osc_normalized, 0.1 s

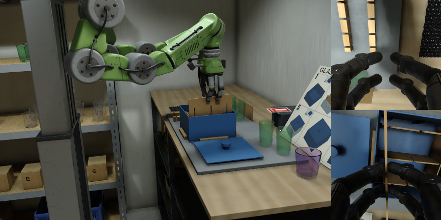R 448 -58 174, 0 2 -100, -16 99 2, 0, tips 18 -6 146, 18 9 146, -18 8 146, -18 -7 146. L 518 301 153, 0 0 -100, 0 100 0, 9, tips 18 13 147, 18 -13 147, -18 -13 147, -18 13 147. Base. Camera 134 -1187 452, 12 96 -26, 99 -14 -5

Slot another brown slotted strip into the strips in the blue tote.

[-0.004, -0.005, -0.034, -0.002, 0.007, -0.078, 1.00, 0.000, 0.000, 0.000, 0.000, 0.000, 0.000, 0.000, 0.000, 0.000, 0.000, 0.000, 0.000, 0.000, 0.000, 0.000, 0.000, 0.000, 0.000, 0.85, 0.000, 0.000, 0.000, 0.000, 0.000, 0.000, 0.000, 0.000, 0.000, 0.000, 0.000, 0.000, 0.000, 0.000, 0.000]
